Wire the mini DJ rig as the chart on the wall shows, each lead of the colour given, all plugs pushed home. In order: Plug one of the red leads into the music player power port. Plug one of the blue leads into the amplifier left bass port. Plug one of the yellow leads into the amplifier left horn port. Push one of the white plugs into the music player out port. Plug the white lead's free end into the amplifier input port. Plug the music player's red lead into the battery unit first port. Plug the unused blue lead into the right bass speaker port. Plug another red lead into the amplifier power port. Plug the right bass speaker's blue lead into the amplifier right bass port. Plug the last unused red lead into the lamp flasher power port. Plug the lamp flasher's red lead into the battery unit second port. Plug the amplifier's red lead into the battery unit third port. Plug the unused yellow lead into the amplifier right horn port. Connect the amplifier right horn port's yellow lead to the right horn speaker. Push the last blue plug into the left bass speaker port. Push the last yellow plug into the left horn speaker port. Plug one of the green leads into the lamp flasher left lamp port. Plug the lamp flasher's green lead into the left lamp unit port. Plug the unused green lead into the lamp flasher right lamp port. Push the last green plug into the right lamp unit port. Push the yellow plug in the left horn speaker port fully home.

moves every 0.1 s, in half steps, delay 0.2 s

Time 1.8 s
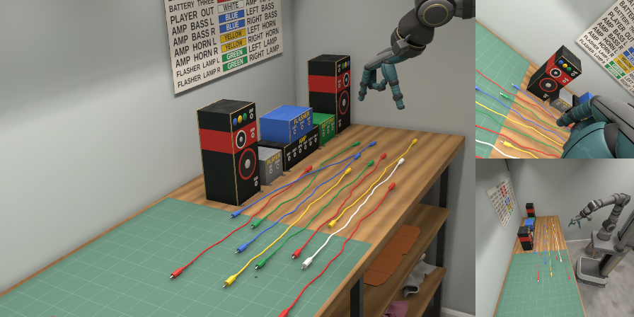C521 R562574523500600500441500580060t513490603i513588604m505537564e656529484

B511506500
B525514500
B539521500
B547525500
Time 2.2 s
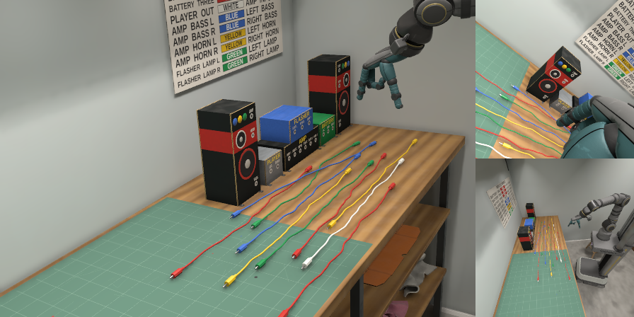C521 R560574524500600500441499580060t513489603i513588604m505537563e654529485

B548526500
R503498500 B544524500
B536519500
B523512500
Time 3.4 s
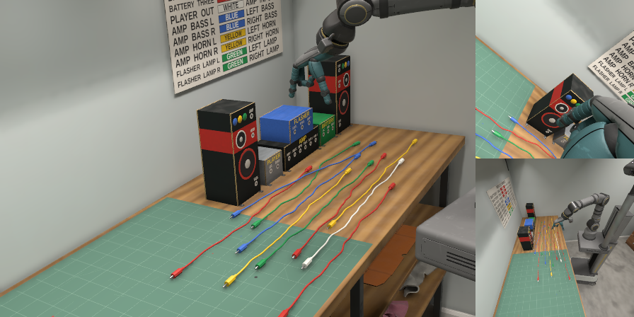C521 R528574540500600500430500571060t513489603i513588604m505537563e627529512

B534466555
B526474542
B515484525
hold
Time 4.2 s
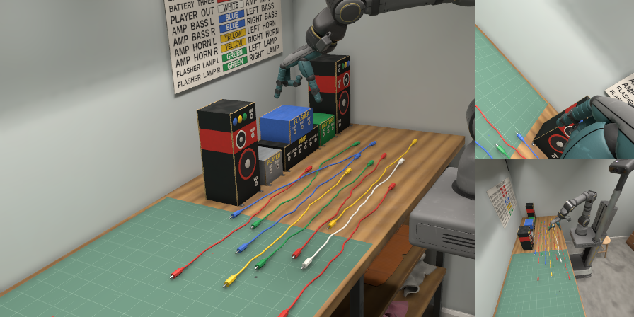C521 R523574542500600500417500555060t513489603i513588604m505537563e624529538

R501506515502500499500t500505501i500495501
R504514528504500499500t500509500i500490496
R506526549505500496500t500511496i500488492
R508536566509500495500t500513489i500491489
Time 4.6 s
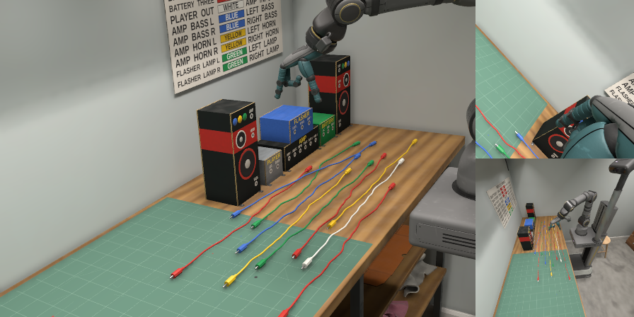C521 R523575543500600501417500555056t513492604i513584605m505537563e625529538

R510550584510500492500t500512487i500491488
R514558599514500491500t500511490i500490493
R516566611514500491500t501511495i501489497
R517570618515500490500t501510498i501491499
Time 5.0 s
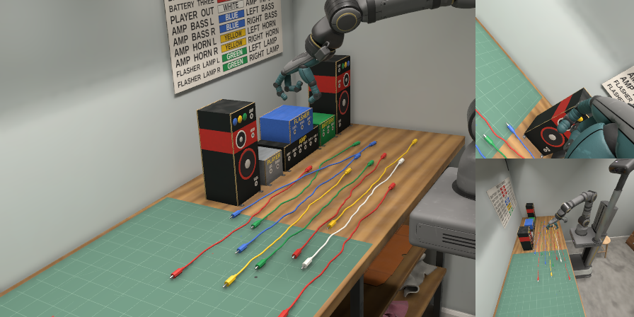C521 R524581553503600505417500555033t513508594i513570594m505537563e625529538

R518574621516500492500t501511499i501495500
R516574622516500492500i501495500
R519574623515500490500t499499500i500498499
R518574621517500489500t500502499i501491497m500500498
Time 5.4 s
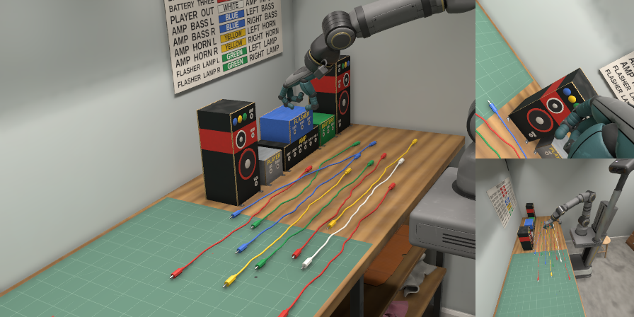C521 R527592572509599513417500555016t514520591i514560592m505537563e623529540

R518576621517500489500t500497500i500498500m500500499
R518576621517500489500t501502500
R516576622516500492500t500503499i500497500
R516576620516498492500t501511497i502490496m500500498
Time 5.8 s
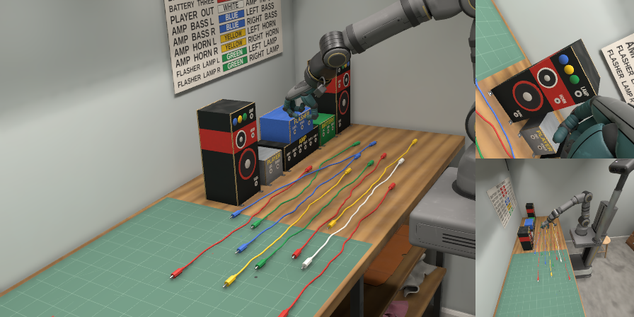C521 R530604591514596522417500555012t514521590i515554591m505537561e617530544

R518576621516498492500t500501500i500499500m500500501
R517576620517498489500i499504501
R517578620517500489500
R516578620518500491500
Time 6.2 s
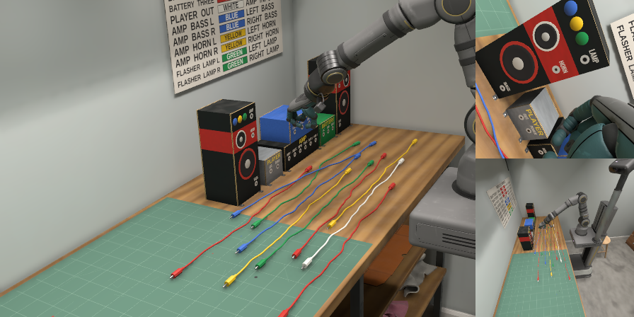C521 R533616611519593530416499555004t514526589i515550590m505537561e608532551

R517580618518500491500
R517580618518498491500
R516580611518498491500
R514580606517498494500
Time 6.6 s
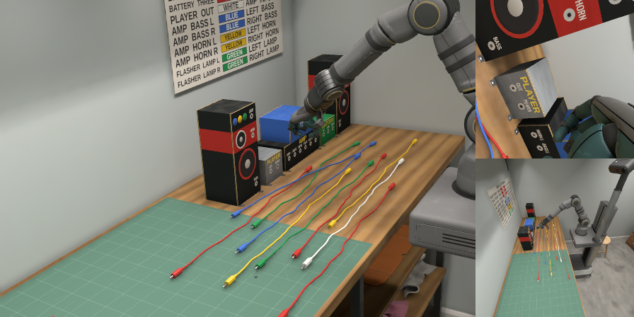C521 R536629630524589539416499555010t514523590i514555591m505537562e598538559

R511576590
R509570574505498502500
R505560552
R504550533498498505500
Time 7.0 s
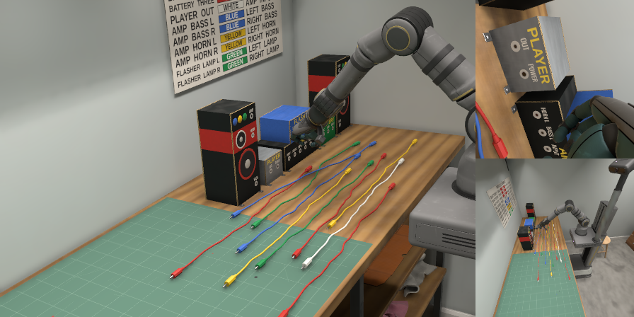C521 R538641646528585545416498554010t514523590i514555591m505537562e586549564

R500532517
hold
R500504504
R499500503501500502500
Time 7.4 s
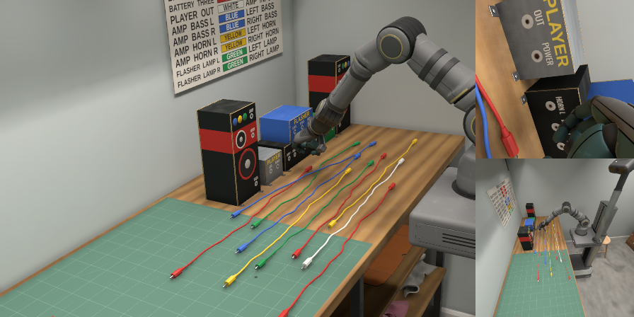C521 R539649651526586545415497553010t514523590i514555591m505537562e585555572

hold
hold
hold
hold
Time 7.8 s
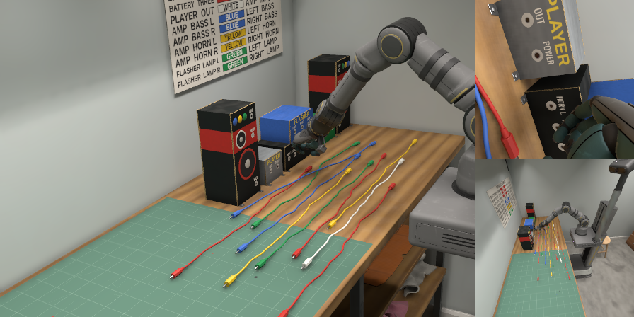C521 R539650652525586545415497553010t514523590i514555591m505537562e586555573

R497518497
R495536493
R493556492
R494564496
R497560497
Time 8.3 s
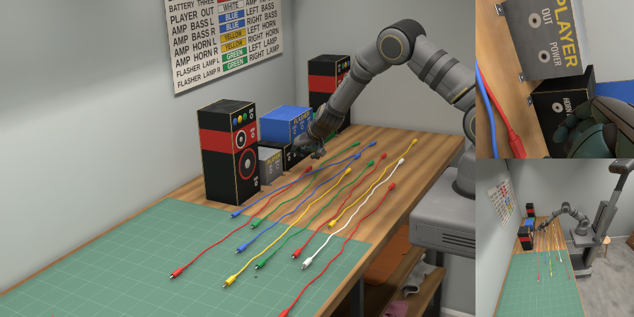C521 R538653651525586545415497553010t514523590i514555591m505537562e586556575

R499546498
R500528500
hold
R500506500
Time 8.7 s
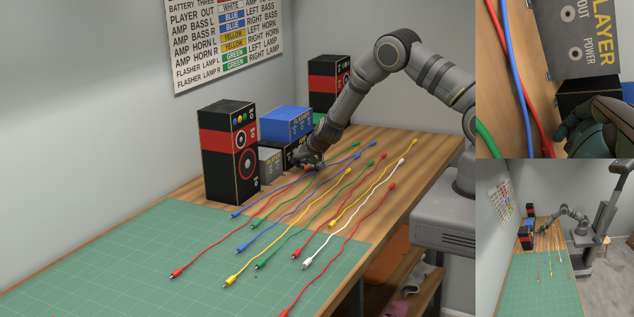C521 R538662650525586545416497553010t514523590i514555591m505537562e585562579

hold
Rt501502501i500498501
Rt501504501i500496501
Ri500495500
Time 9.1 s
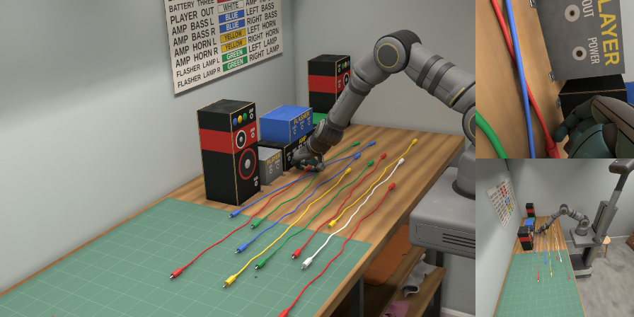C521 R538662650525586545415496553010t513523590i514555591m505537562e585562580

Ri501495500
Rt501503500i501495500
Ri500495500
Rt501497500i501495500
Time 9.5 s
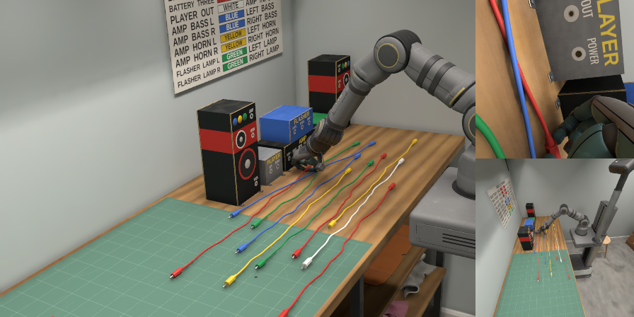C521 R537662650525586545415496553005t513526590i515552592m505537562e585562580

Rt501499499i500499499
Rt501503498i501496498m500500499
Rt501507497i501494496m500500497
Rt501508497i501493497
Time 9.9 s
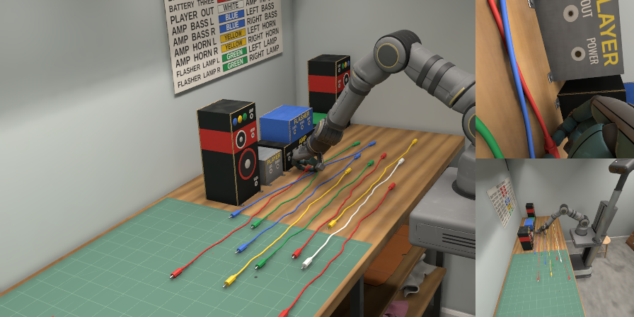C521 R537662651525586545415496553004t514526590i515549591m505537562e585562580

Rm500500497
Rm500500497
R501500497i501493497
R501494497m500500497
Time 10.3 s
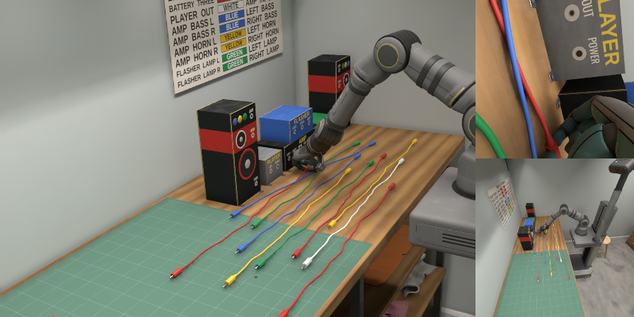C521 R538662650525586545415496553002t514528589i515548591m505537559e585562580

R502482495
R504468494t501506498i501494497m500500497
R505454492t501504499i501496498
R505444490t501503499i501496499
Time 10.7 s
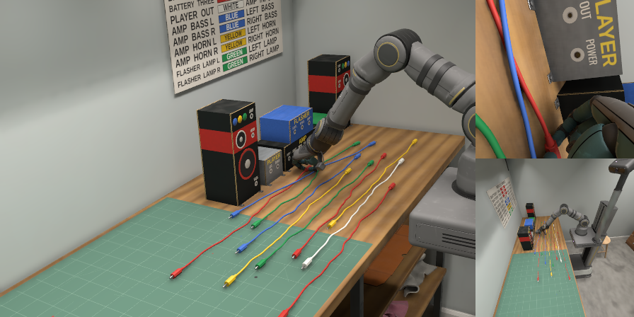C521 R538661650525586545415496553002t514528590i515548591m505537556e585562580

R502444489m500501499
R503452490m500501500e499468464
R502468495e496480472
Re496490482
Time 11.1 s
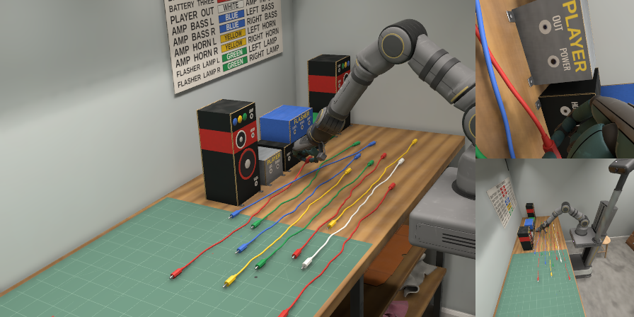C521 R538653648525586545415496553002t514527590i516548592m505537554e587556576

R502492499
hold
hold
hold
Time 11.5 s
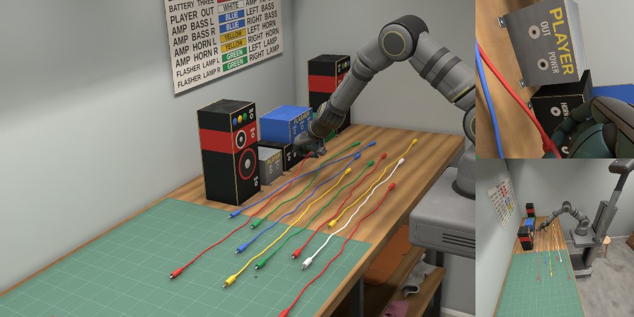C521 R538650648525586545415496553003t514527590i516548592m505538554e586554572

R500488500493488494500
R502478499489474489500
R501468497484462485500
R500464494484458485500
R498466488482456486500
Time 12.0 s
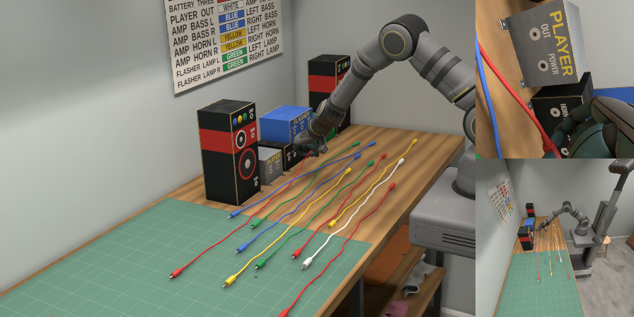C521 R538649648525586544413500549003t514527590i516548592m505538554e586553571

R496468484482456486500
R497472480480454486500
R495476476481454488500
R492484473481454490500
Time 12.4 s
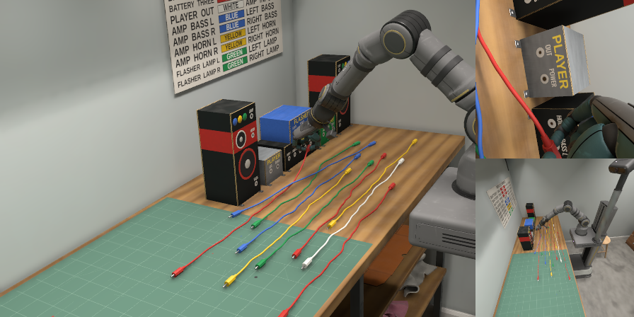C521 R538643646522588542404511527003t514527590i516548592m505538554e586551568

R489490472484454491500
R487498471485452493500
R485502471485452495500
R483508472486452497500
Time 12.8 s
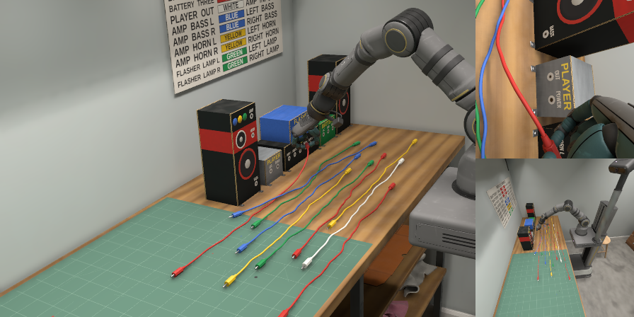C521 R537640642517591538402518501003t514527590i516548592m505538554e587550569

R482512475487452501500
R481518479490450502500
R481520484493450505500
R481522488496450506500
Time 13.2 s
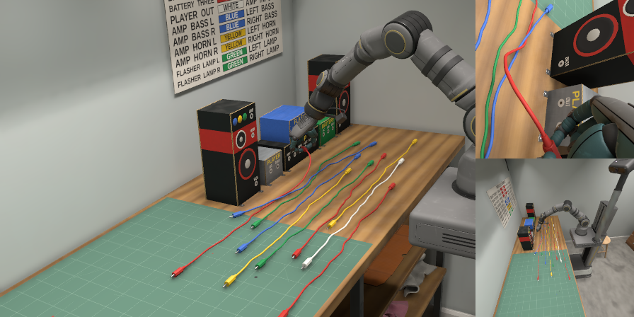C521 R534641637510593535406520473003t514527590i516548592m505538554e588552573

R479524491499450509500i500496498
R481526494502450510500t501505499i501495497
R480528497504450509500t501505498m500500499
R481528501504450511500t501506497i501494496
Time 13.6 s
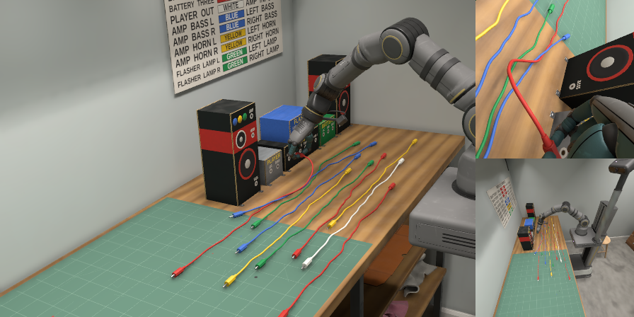C521 R530645634498594533416516448003t514527590i516548592m505538554e588557578

R481528505506452511500t501507497i501493496
R479528508508458510500m500500499
R476528511507468508500
R476526511507480506500
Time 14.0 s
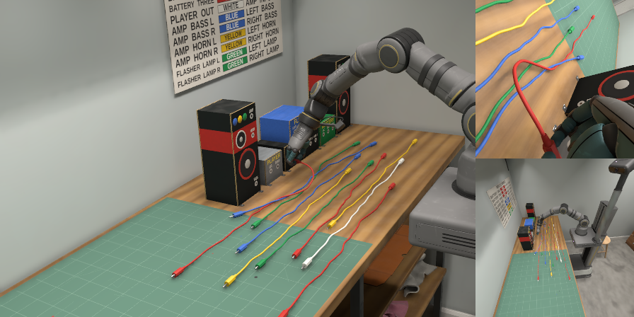C521 R527649634484593532433514427003t515527590i516548591m505538553e587563583

R479522512
R486514509
Rt500505498i500495497
Rt500503499i500497498
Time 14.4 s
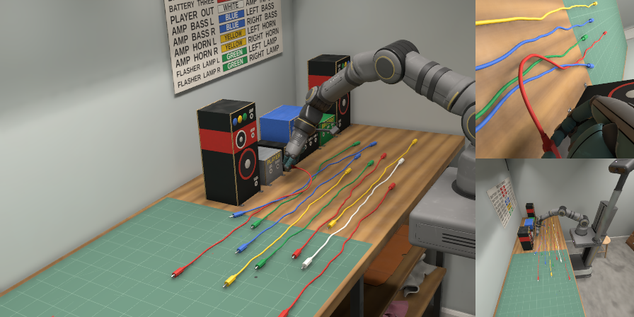C521 R523653636476591533443514419003t515527590i516548591m505538553e586570586

Rm500500501
hold
Rm500500502
R496498501500498500500i501496498m500500501
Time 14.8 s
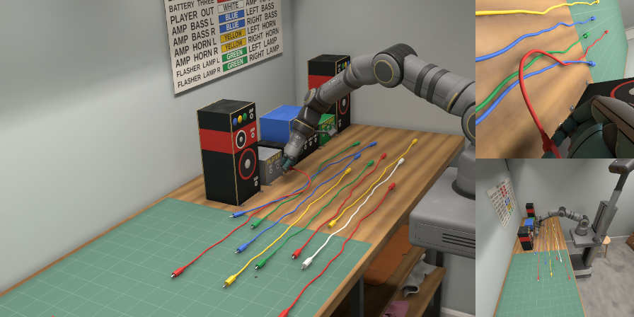C521 R522655637475591533444514419003t515527590i515548591m505538553e585572586

R491498504497496499500
R489498504497494499500
R491500505m500500499
R493500505
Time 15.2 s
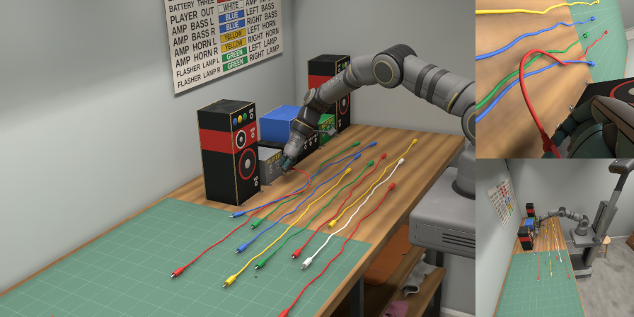C521 R521654637475591533444514418003t515527590i516548591m505538554e585573587

R493500505
R491500505
R489500506
R491498505
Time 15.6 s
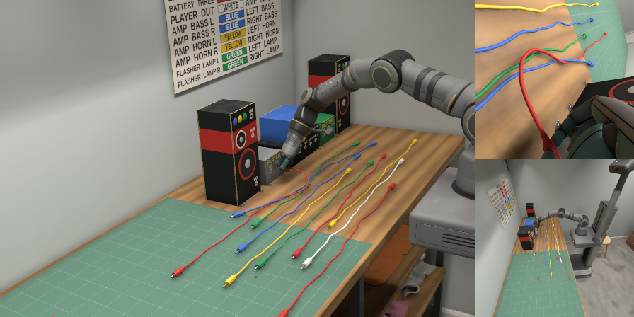C521 R520654637475592531446514417003t515527590i516548591m505538553e585576587

Rt500504498i501495498
Rt500505498i501494497
Rt500506498
Rt500507497i501493496
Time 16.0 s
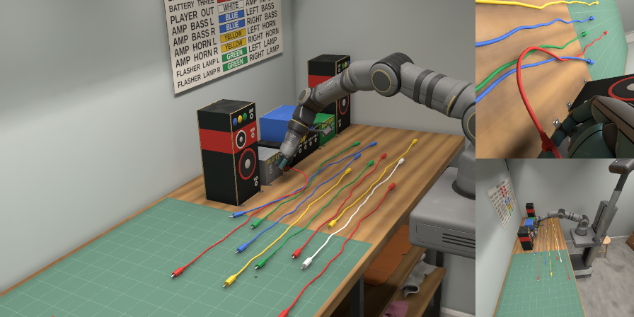C521 R519654638475592531446514417003t515527590i516548591m505538553e584578588

Rt500508497i501492496m500500499
R497500503t500511495i501490494
R496500506t500514493i502487492
R495500508t501515492i503486491
R491498510i503485491
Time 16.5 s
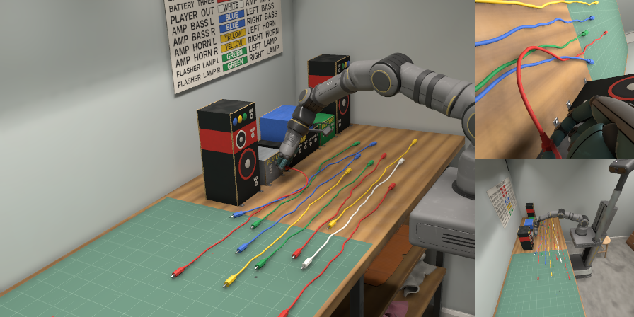C521 R519654638475592532446514417002t515528590i516548591m506538553e584578588

R489498511
R487498511
R487498511i503485490
R485498512
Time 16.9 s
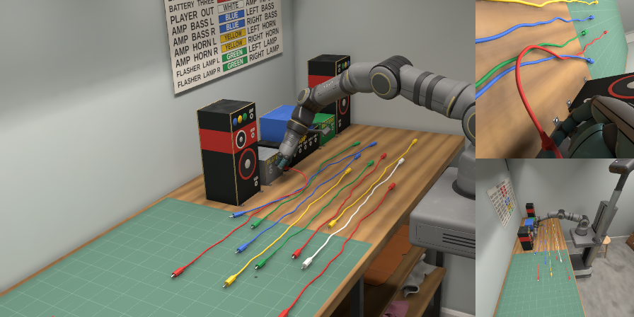C521 R518655639475592531446514417002t516528590i516548592m506538552e584580588

R485496512
hold
hold
Rt498513494
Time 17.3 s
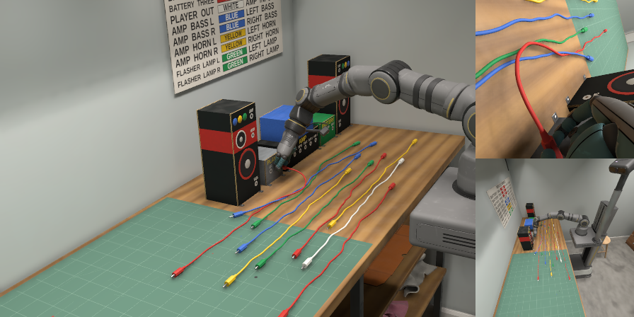C521 R517655640475592531446514417001t517529589i516548592m506538552e584583589

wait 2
R498498505t499507497i502492495
R500500504t501500500i500499500
R501500504t500499500i499501500
R503500501t500498500i499502500
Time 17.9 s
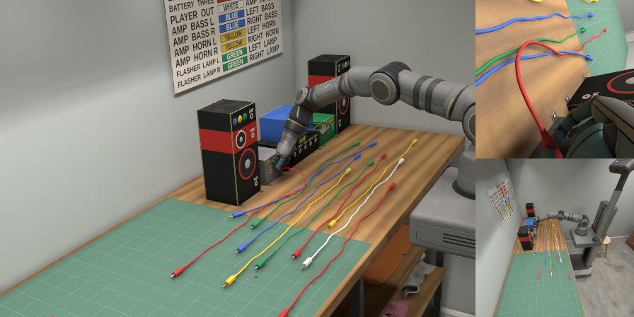C521 R516655640475592531446514417001t517529589i517548592m506538552e584583589

R504492500t499497500i499502500
R509480496i500502500
R518464491500504500500
R530452489501510502500i500502499e520420486
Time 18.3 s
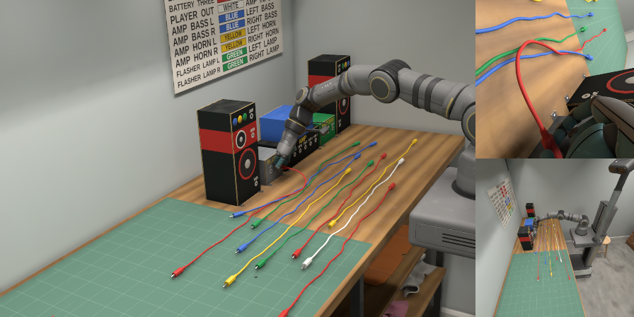C521 R517654640475592532446514417005t517526589i515551592m506538552e584582589

R543446490499522503500t499498500i499504499m500499504
R554448497498534505500t498498501m500500505
R563456504498542505500m500501506
R566466511498546507500m500500505
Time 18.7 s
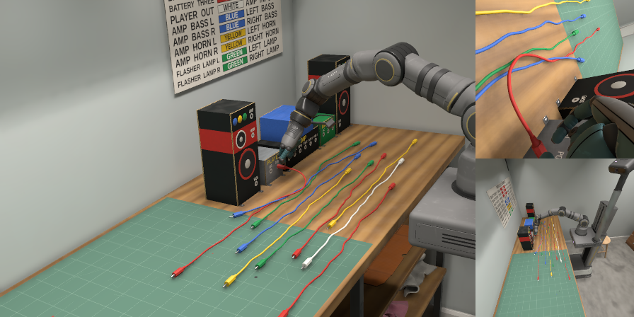C521 R522647639476591534440513421008t516525589i515554591m506537554e586571587

R570474521500548506500m500500504
R572478526500548506500m500499504
R571484529500548506500
R570488533500548506500
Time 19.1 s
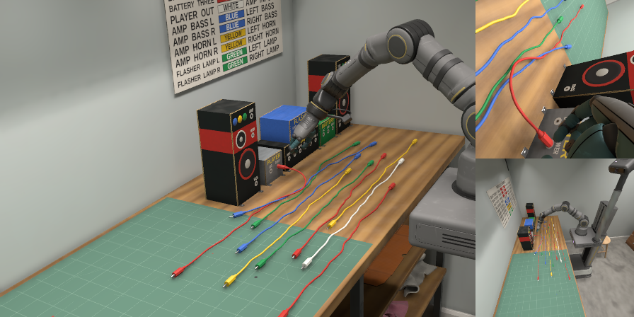C521 R532642641481590538422510439010t515524590i514556591m506537560e593558583

R569492536500550506500
R570492538502550506500
R568494538502550506500
R567496541502548506500
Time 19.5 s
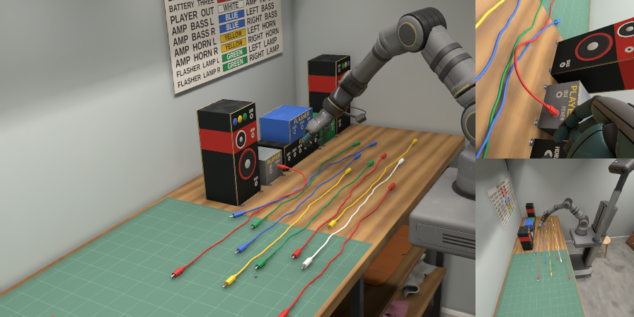C521 R543640646489590543408507462010t515523591i514556591m506537562e598551581

R567500541504548505500
R566500544504548505500
R566504544504548505500
R564504544504548505500
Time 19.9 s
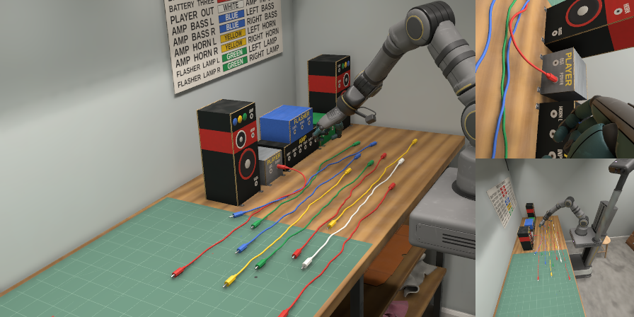C521 R554639653498589546401504488010t515523591i514556591m506537562e602548579

R564508544506548504500
R562508545506550504500
R562514545505550502500
R559518544505550502500
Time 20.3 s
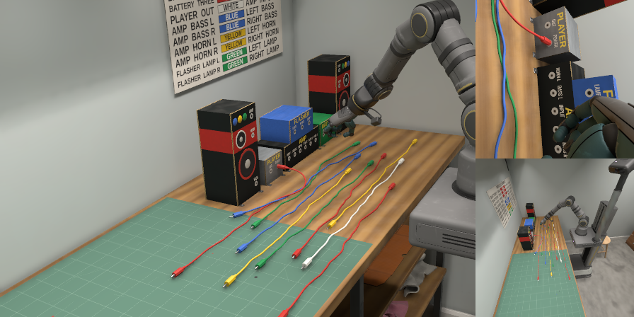C521 R563640659506588547401502511010t515523591i514556591m506537562e605547580

R557528543505548502500
R551536538505546502500
R538542528507542502500
R522540519507534502500
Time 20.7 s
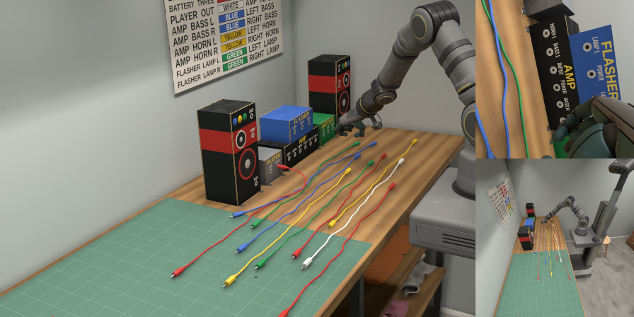C521 R575643667519587546408499540010t515523591i514556591m506537562e606548581

R511526511506524500500
R505512507
hold
hold
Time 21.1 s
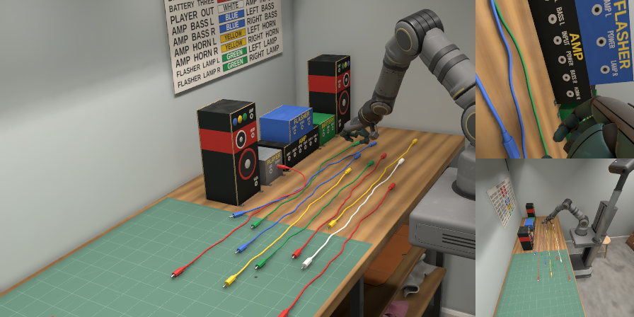C521 R579649670526586544417497556010t515523591i514556591m506537562e597553582

R500500500500500500500
hold
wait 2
R500518500
R497538499500498500500
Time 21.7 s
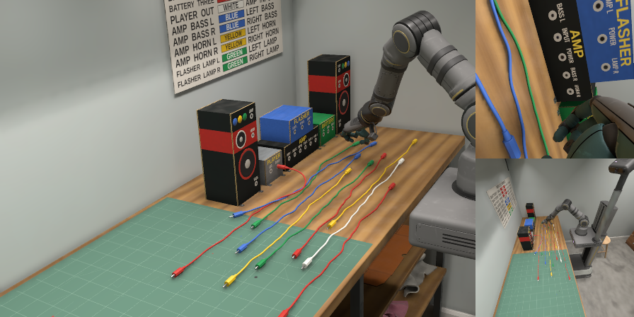C521 R579649670527586544418497557010t515523591i514556591m506537562e596553581

R497558499
R497564499
R499558498500498500500
R500546500
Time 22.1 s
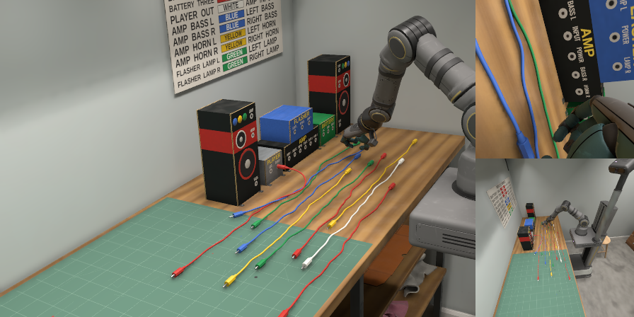C521 R579655670527586544417497556010t515523591i514556591m506537562e594557582

R500528500
hold
hold
hold
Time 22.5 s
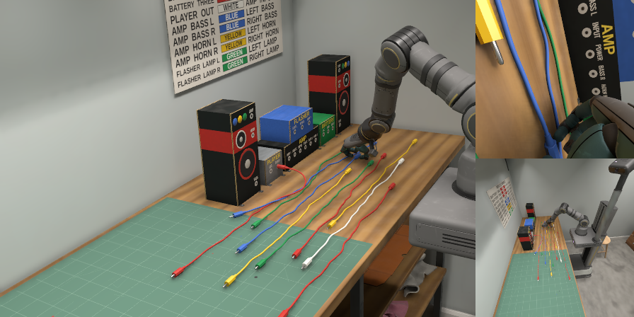C521 R579662670526586544417497556010t514524590i514556591m506537562e590562585

Rt500502501i500498500
Rt501504501i501496501
hold
Ri500495500
Ri501495500
Rt501501500i501495500
